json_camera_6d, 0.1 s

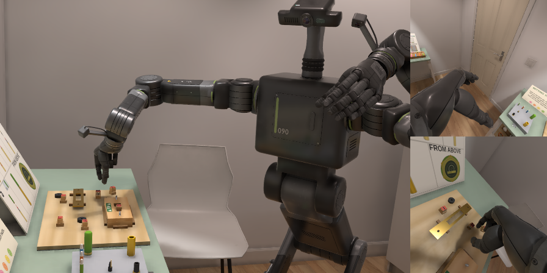R -322 130 1458, -7 98 20, -50 -21 84, 14, tips 15 27 124, 15 67 125, 6 44 74, -10 40 66, -21 39 59. L 235 -64 913, -78 61 14, 10 -10 99, 96, tips 15 12 123, 21 -106 124, 4 -106 125, -13 -107 122, -28 -104 102. Camera 1320, 7 -98 -21
{"right": {"position": [-0.322, 0.130, 1.458], "rotation": [-0.862, 0.046, -0.505, -0.503, -0.209, 0.839], "gripper": 0.014, "thumb": [0.015, 0.027, 0.124], "index": [0.015, 0.067, 0.125], "middle": [0.006, 0.044, 0.074], "ring": [-0.010, 0.040, 0.066], "little": [-0.021, 0.039, 0.059]}, "left": {"position": [0.235, -0.064, 0.913], "rotation": [-0.620, -0.784, -0.018, 0.096, -0.099, 0.990], "gripper": 0.096, "thumb": [0.015, 0.012, 0.123], "index": [0.021, -0.106, 0.124], "middle": [0.004, -0.106, 0.125], "ring": [-0.013, -0.107, 0.122], "little": [-0.028, -0.104, 0.102]}}

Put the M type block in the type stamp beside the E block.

{"right": {"position": [-0.339, 0.133, 1.489], "rotation": [-0.955, -0.004, -0.296, -0.288, -0.213, 0.934], "gripper": 0.014, "thumb": [0.015, 0.027, 0.124], "index": [0.015, 0.067, 0.125], "middle": [0.006, 0.044, 0.073], "ring": [-0.010, 0.040, 0.066], "little": [-0.021, 0.040, 0.060]}, "left": {"position": [0.235, -0.065, 0.913], "rotation": [-0.619, -0.785, -0.017, 0.097, -0.098, 0.990], "gripper": 0.096, "thumb": [0.015, 0.012, 0.123], "index": [0.021, -0.106, 0.124], "middle": [0.004, -0.106, 0.125], "ring": [-0.013, -0.107, 0.122], "little": [-0.028, -0.104, 0.102]}}
